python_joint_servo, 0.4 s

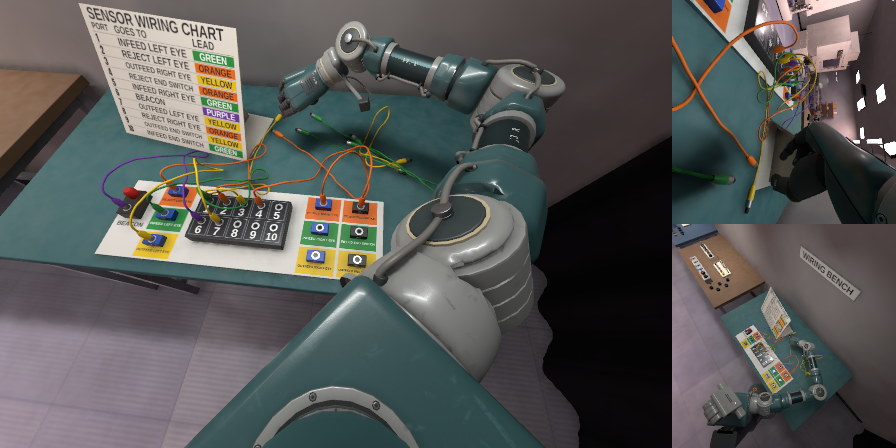R joints 48 77 -51 91 -54 49 68, 570 -340 103, 67 6 -74, -3 100 5, 12, tips 15 28 125, 15 66 125, 6 43 74, -10 40 66, -21 39 60. Torso joints 680. Base. Head -44 64. Camera 96 -49 520, 32 -30 -90, -70 -72 0
arm.servo_j([0.842, 1.346, -0.894, 1.589, -0.945, 0.862, 1.188])
arm.gripper.move(0.012)
arm.move_thumb(0.015, 0.028, 0.125)
arm.move_index(0.015, 0.066, 0.125)
arm.move_middle(0.006, 0.043, 0.074)
arm.move_ring(-0.010, 0.040, 0.066)
arm.move_little(-0.021, 0.039, 0.060)
torso.move(0.680)
base.move(0.000, 0.000, 0.000)
head.move(-0.770, 1.115)

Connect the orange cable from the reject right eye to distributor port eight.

arm.servo_j([0.769, 1.225, -0.907, 1.535, -0.972, 0.687, 0.985])
head.move(-0.769, 1.114)
